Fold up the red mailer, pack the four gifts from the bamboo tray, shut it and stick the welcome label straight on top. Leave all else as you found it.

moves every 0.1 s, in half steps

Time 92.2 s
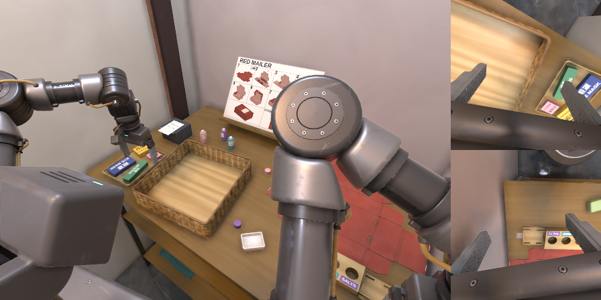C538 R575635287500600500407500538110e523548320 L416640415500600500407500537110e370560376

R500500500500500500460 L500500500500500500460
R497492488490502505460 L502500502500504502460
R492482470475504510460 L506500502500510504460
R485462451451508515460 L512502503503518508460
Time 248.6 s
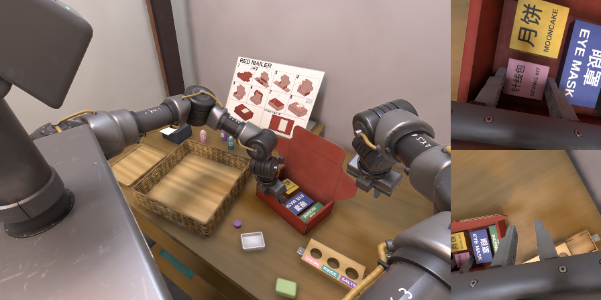C538 R591636368534590525560500420026e564560291 L536688409528594520559500419056e471594423

hold
hold
R500500500500500500509 L500500500500500500505
hold
hold
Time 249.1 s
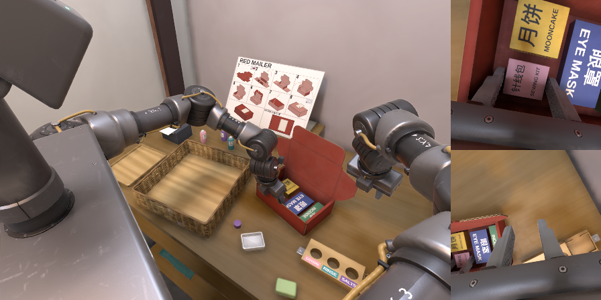C538 R591636368534590525560500420035e564560291 L536688409528594520559500419061e471594423

hold
R500500500500498500500 L500496500
R500500502498486498500 L500478500
R502502506496470494500 L500454500
R505502508493452492500 L500428500
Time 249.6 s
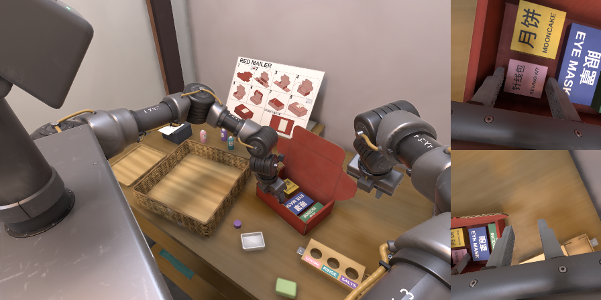C538 R592637368533590527567498426035e565560290 L536684410528594520559500419061e470591424

R507504512491438491500 L498410502
R507502512491428489500 L493398515502506502500
R507504514489422487500 L482396531504512504500
R505504514489420487500 L462408565507524508500
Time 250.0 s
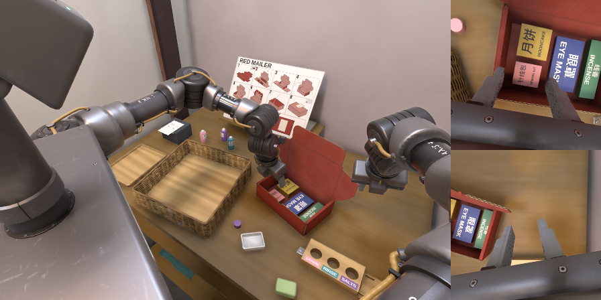C538 R593638370525590535593488466035e566559288 L535664412528594521556502417061e467578428

R503504516489420487500 L448424594507534510500
R503506514489420487500 L442434612509542511500
R505506514489420487500 L444436612511548511500
R505506512491426487500 L464442597513558515500e441454522
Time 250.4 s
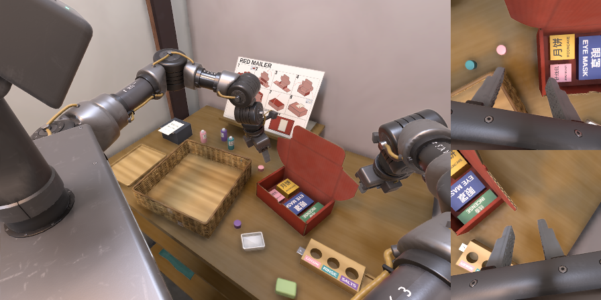C538 R594639374512592538595478522035e565558290 L524650433527594519531510405061e450568437

R507504508491432489500 L489450581515570517500e476454504
R504504504493446490500 L516462561517576519500
R506504504496462494500 L531472546519578517500
R502502502498480496500 L542480531517580517500
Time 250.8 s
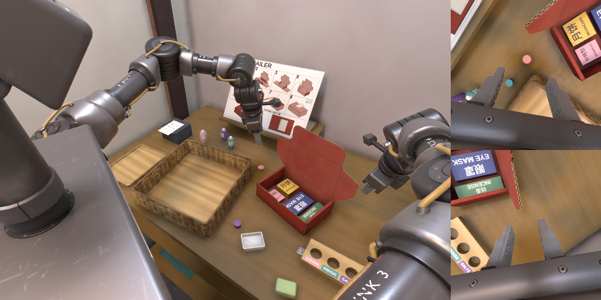C538 R595639375504593537580475555035e562559294 L524642445524596517487520403061e449560436

L546486523517578517500
L547490517517572515500
L547492511515564513500
L538494505513552511500
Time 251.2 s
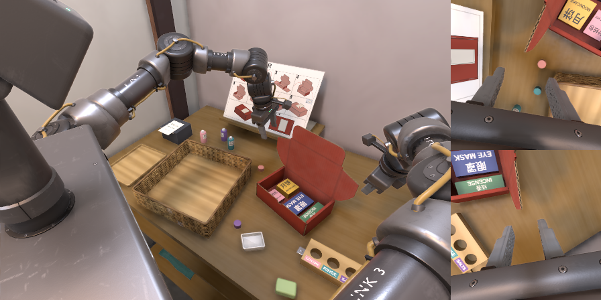C538 R595640375503593536576474559035e561559295 L534640450522596515435526429061e460558430

L530496504509538507500
L516498503504522504500
hold
hold
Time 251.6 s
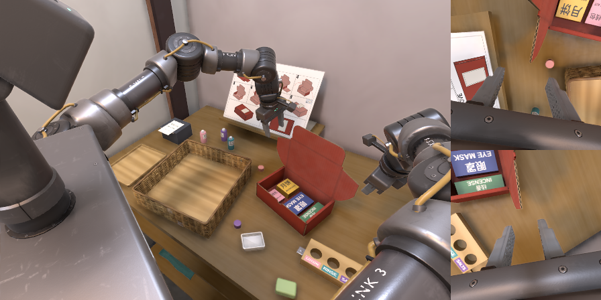C538 R595640375503593536576474559035e561559295 L539639451521597515422526444061e465557426

hold
R500500500
R495508508500500500491 L505508492500500500465
R485522521500498500500 L517522479
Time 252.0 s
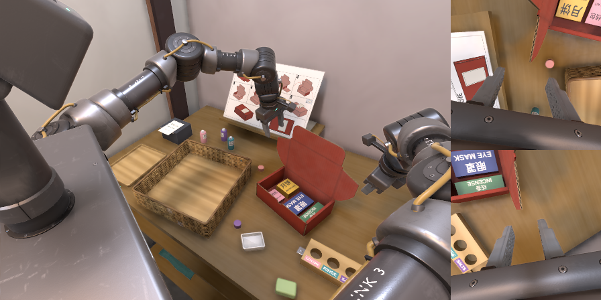C538 R595640375503593537576474559035e561559295 L538639451521597515422526443061e465558426

R478532530 L522532470502502500500
R480532527 L522532472
R485522521 L515524479
L507510487
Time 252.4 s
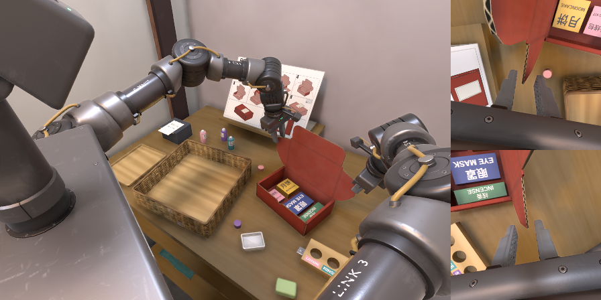C538 R591646381503593536576474560026e559564300 L543646445521596515421526444026e469561424

hold
R498498498
hold
R498500498500500500474 L498500500500500500474
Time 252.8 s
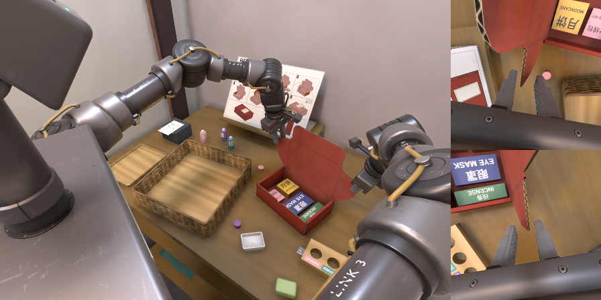C538 R590646381503593536576474560026e559564301 L543646444521596515421526444026e469561424

R489502493 L489502493
R477502484 L477502484
R470502478 L470502476
R468504476502504502500 L470502476498496500500
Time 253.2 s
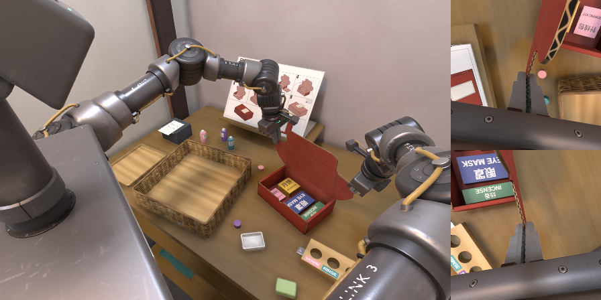C538 R587647378503593536576474560002e561562297 L539646442521596516421526444002e466560426

R471506480506524504500 L474506478494476496500
R473508484511546507500 L479508479489454493500
R471508486515560511500e522502464 L480508477487440489500
R469508490515562511500e518508469 L484506475487438489500
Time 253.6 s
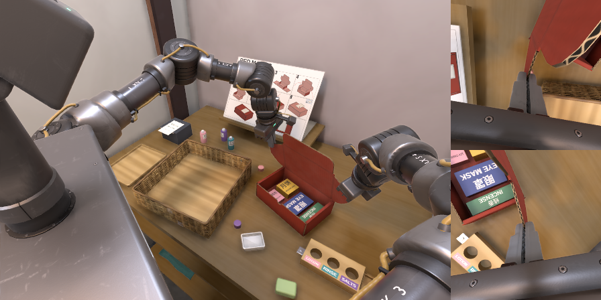C538 R581648375510591540590475536002e565561289 L534648438521596516440526424002e462562430

R465508492517562511500e513512481 L484506473485438487500
R466508496517560509500e508520493 L488508471485438487500
R466508500517562509500e500516504 L492508470487438487500
R466508502517562511500 L496508470487438487500
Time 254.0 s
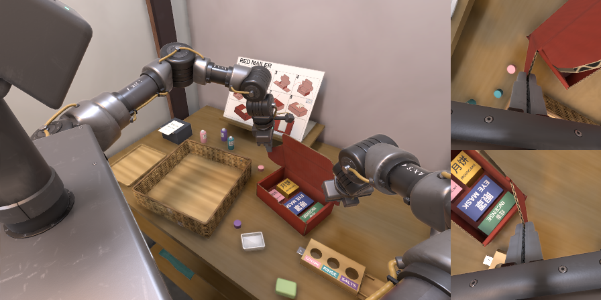C538 R575650373523587543597479492002e567564288 L532649433522596517480522404002e459565432

R466510506517560509500 L496510468487440485500
R467508510517560509500 L498510468487440485500
R469508514517560509500 L502508468485440485500e502510500
R469508516519562509500 L504508468485440483500e506510498
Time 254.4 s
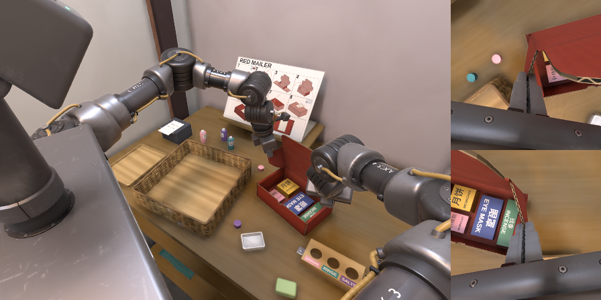C538 R568651375536584541586488450002e564568294 L531650427524595518524513404002e460568432

R471508518519560509500 L508508469487440483500e506514498
R473508518520558507500 L508510471489442481500
R477514514522546500500 L504514474495456478500
R476520504523532490500 L496522476504470474500
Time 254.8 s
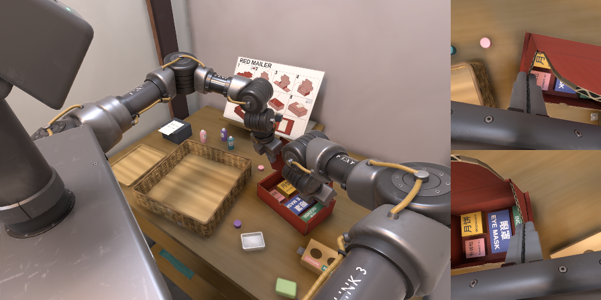C538 R563653378548580536560500420002e557573304 L533652421529593522559501419002e461571432

R478528494525516478500 L487528481514486469500
R479534487524504470500 L481534483522498466500
R485538483522494464500 L479538489526506468500
R489538483518490465500 L479538491528510472500
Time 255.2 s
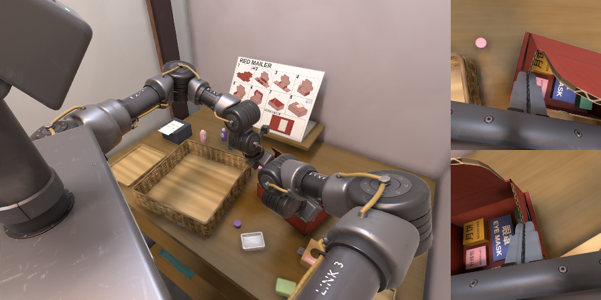C538 R559659376562565544555504417001e553582310 L530657418544583534563498423002e457579434

R493524490510492475500 L486524497519508483500
L494510498
hold
hold
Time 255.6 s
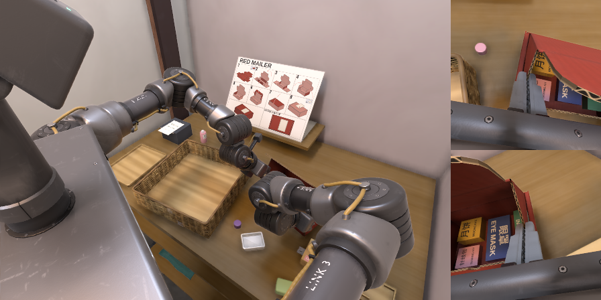C538 R558663375568553551560501420001e551587312 L528661417554574540560500420002e456583435

R502498500500500500500
hold
L500502498500500500514
hold
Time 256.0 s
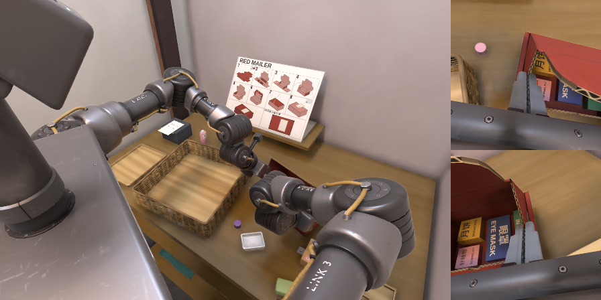C538 R558663375568553551560500420001e551586311 L528661417554574540560500420002e456583435

hold
hold
hold
hold
L492490497
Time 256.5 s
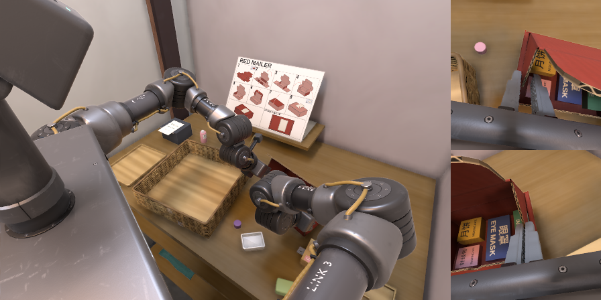C538 R558663375568554550560500420001e551586311 L528661417554574540560500420016e456583435

L481478491
L472466496
L465462512
L470454532496490498500
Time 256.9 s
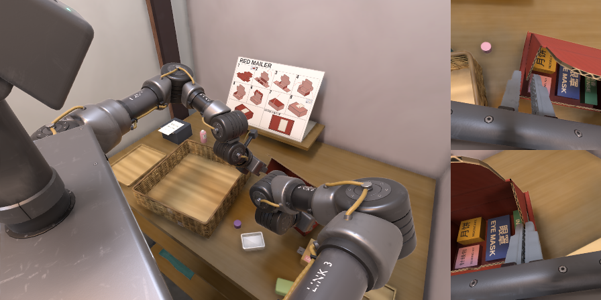C538 R558663375568554551560500420001e551586311 L523656417554574540560500420016e453579436

L489442547484472497500e480434507
L513428545472454496500e503400490
R500500498 L535418536466442494500e522392474
L543422519461436493500e535402461
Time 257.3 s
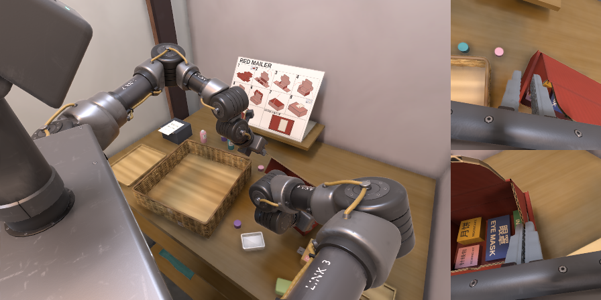C538 R558663375568554550560500420001e551586311 L524643426545579541579486440016e452563435

L547430507461432493500e541422457
L543446491461432493500e547438453
L544462475459432491500e551456452
L543478459459432491500e553466450
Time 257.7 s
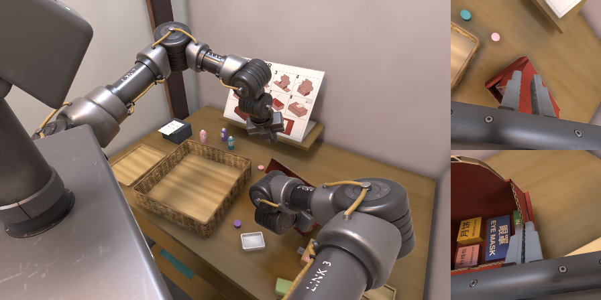C538 R558663375568554550559500420001e551586311 L532632425533587537594472482016e461550426

L542490447459434493500e553488454
L542494443463436492500e549492455
L540498445465442492500e541496461
L535498454472450494500e532500470
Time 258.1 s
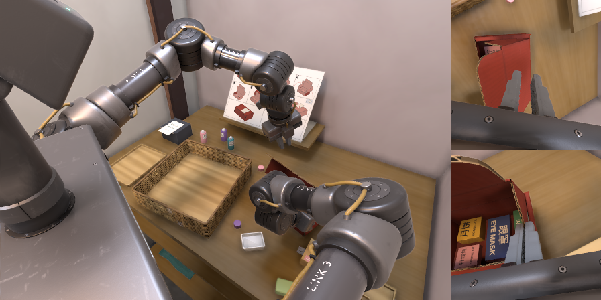C538 R558663375568554550560500420001e551586311 L541630415524594525589469533016e471547417

L526500464478462496500e521508483
L514500477486476497500
hold
L502498498498498498500
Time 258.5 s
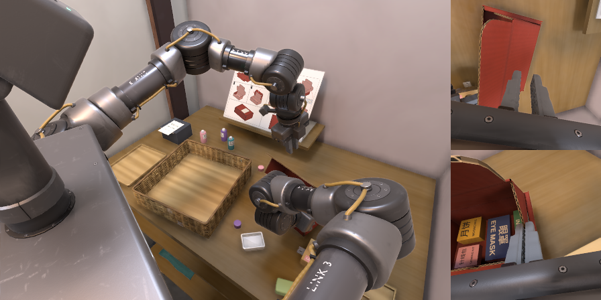C538 R558663375568554550560500420001e551586311 L545630409521596517577473557016e474548415

L500500500
hold
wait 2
L498500500500500500539
hold
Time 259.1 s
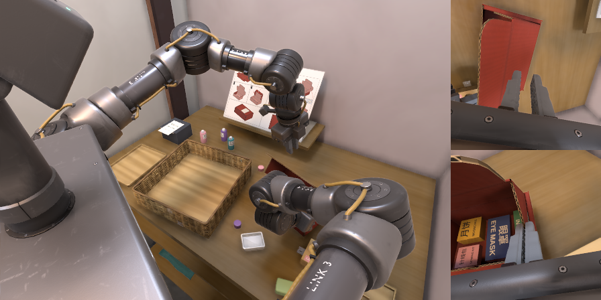C538 R558663375568554550560500420001e551586311 L546630409522596517577472557016e474549415

hold
hold
hold
hold
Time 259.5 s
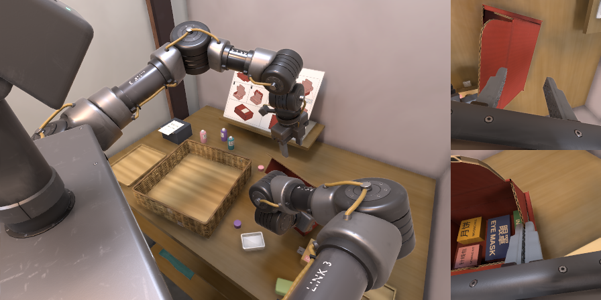C538 R558663375568554550560500420001e551586311 L545630409522596517577472557055e474549415

L494506494
L483518485
L473530480498500502500
L468538476496500504500
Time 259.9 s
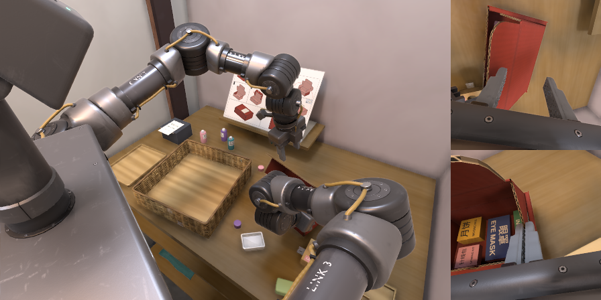C538 R558663375568554550560500420001e551586311 L542633406521596516577473557055e473550417

L470542478495500508500
L477548482493500511500
L485554489493500511500
L496556496493500511500
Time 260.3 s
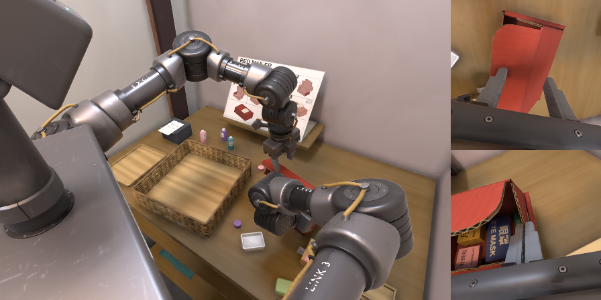C538 R558663375568553551560500420001e550587312 L538641403516598512578480559055e474555418

L506554506493500511500
L515548511493500509500
L515538513494500506500
hold
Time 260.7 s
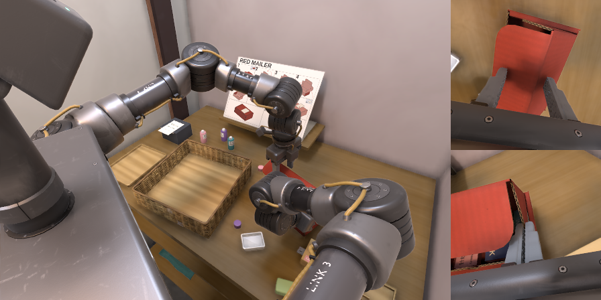C538 R558663375568553550560500420001e551587311 L540650404509599507580488559055e478562416

L502502502502500498500
L494484494506500494500
L487474491505500492500
L487470491505500492500e483470509
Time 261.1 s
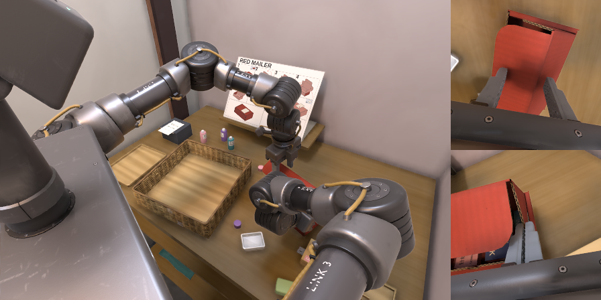C538 R558663375568553550559500420001e551587311 L539648404512599509579485559055e476560417

L491476493e488476505
L496486496504500498500
hold
hold
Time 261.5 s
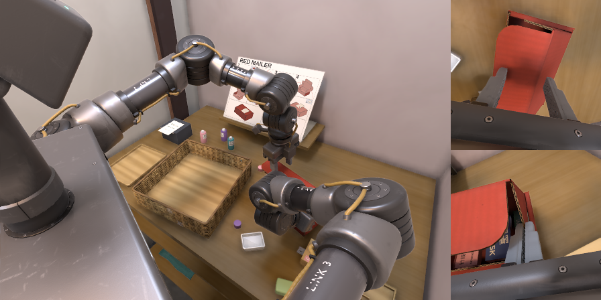C538 R558663375568553551560500420001e551586311 L537645403514598511579482559055e475557418

hold
R500498500502500500514
hold
hold
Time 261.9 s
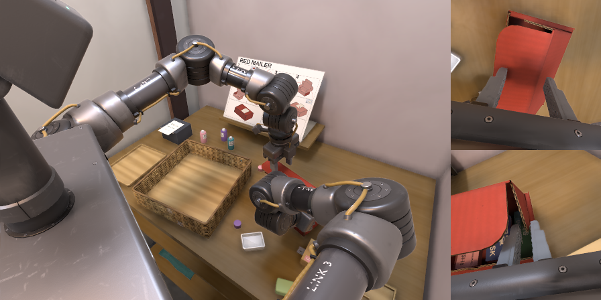C538 R558662375568553551560501420015e551586311 L538645403514598511579482559055e475557417

hold
R498502496e494496504
R487506481500502502500e487494513
R481506463500504506500e485486515
R504500442501516520500e510458495
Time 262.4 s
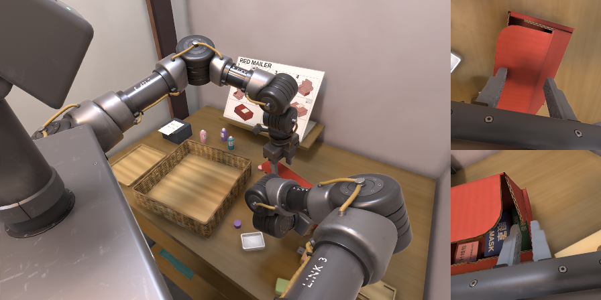C538 R557663372567554551559502419015e549585313 L538645403514598511579482559055e475557417

R536494433505528538500e541428461
R550496446508542554500e560432436
R540506471508546564500e565468419
R530508494509548568500e561504420
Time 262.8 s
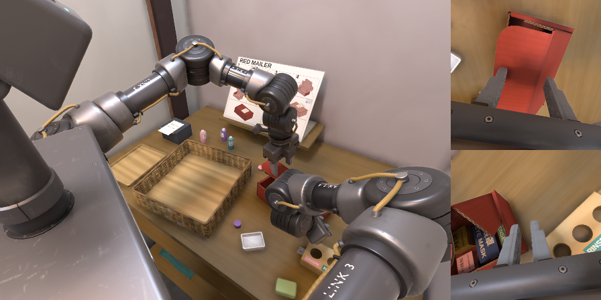C538 R563663361558573537533521408015e559574303 L537645403514598511579482559055e475557417

R524510504511550569500e549514428
R522510506511550567500e536516441
R521508509511548567500e531522450
R517508513509548568500
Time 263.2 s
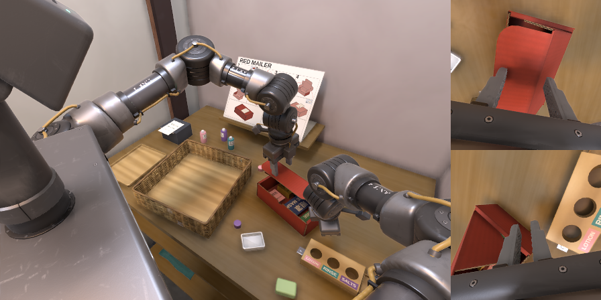C538 R568665362529591528487533407015e567578290 L537645403514598511579482559055e475557417

R509510519509548568500
R498514528511548567500
R490514537510548565500
R487514543510546563500
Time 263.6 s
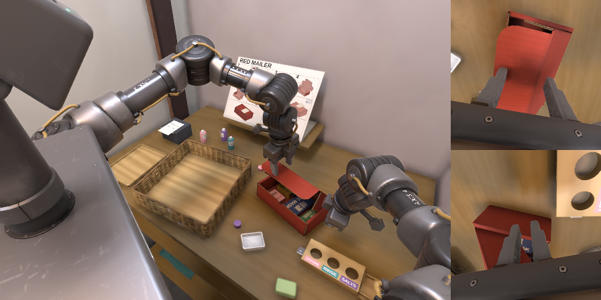C538 R569667366499596529448524418015e568586287 L537645403514598511579482559055e475557417

R485512543508542558500
R486514535507534546500
R490514525506524534500
R495520514503514518500
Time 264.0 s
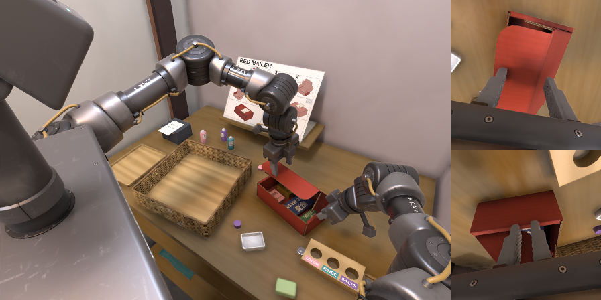C538 R566670375472588539421502438015e565594291 L537645403514598511579482559055e475557417

R498526504
R500528502
R500526500500500500500
R500522500
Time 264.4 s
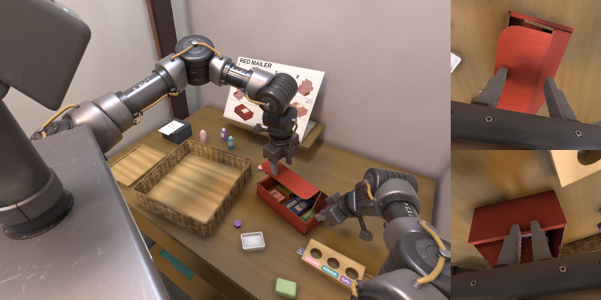C538 R566674375470586541420500441016e564597292 L537645403514598511579482559055e475557417

hold
hold
L506520504
L508536505498500502500
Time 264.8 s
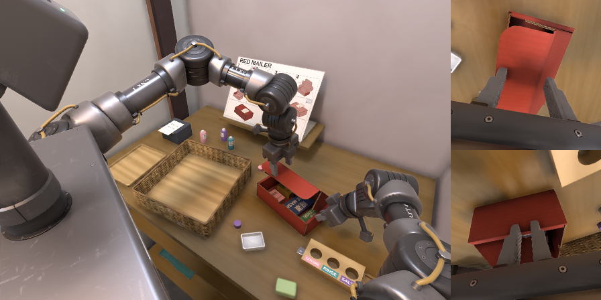C538 R566674375470586542420500441016e564597292 L537646402514598511579482559055e475558417

L513544509
L517544513
L519544515
L519544515502500498500
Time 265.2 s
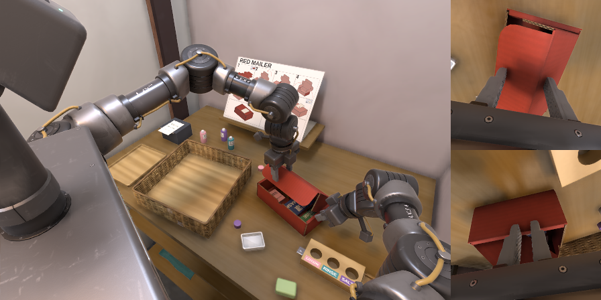C538 R566674375470586542419500441015e564597292 L539653404513599510579483559055e477564417

L513542511507500491500
L504540506513500483500
L498538500516500477500
L494536498518500475500
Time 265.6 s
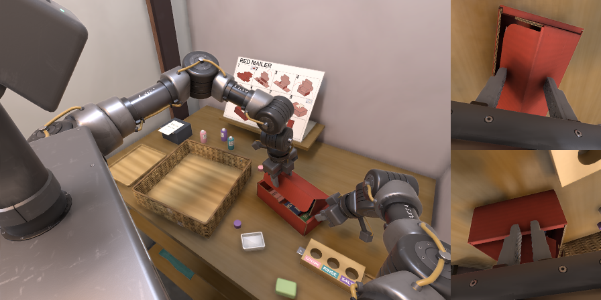C538 R566674375470586542419500441015e564597292 L540660404522596517577472557055e476568419

L494534498516500477500e493518511
L496532498515500481500
L500522500509500487500
hold
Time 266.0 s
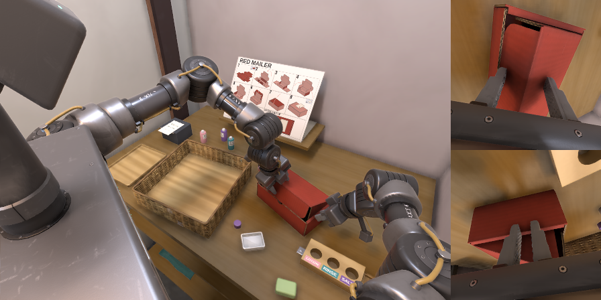C538 R566674376470586542419500441015e564597292 L538665403534590526573457554056e475572420

hold
hold
L498504500491500513525
L492504497482500525500
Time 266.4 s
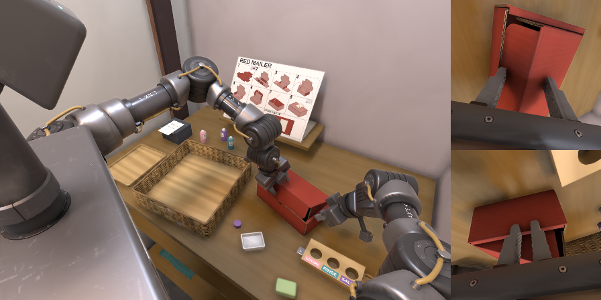C538 R566674376470586542419500441015e564597292 L538666403533591525573459554055e475572420

L487504493478500530500
R502522498 L487506491482500525500
L489518493489500515500
L491532493
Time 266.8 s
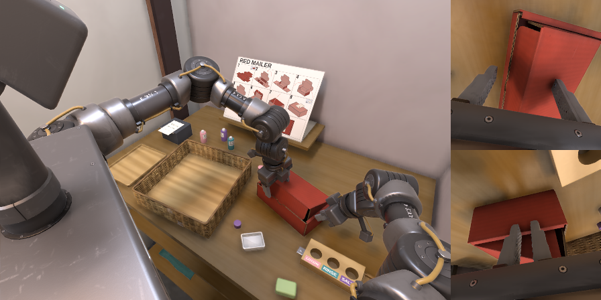C538 R566674376469586542420500441015e564597292 L535666401518597514578478558081e476572419

L494540494
L496540498
L498538500
L500538500
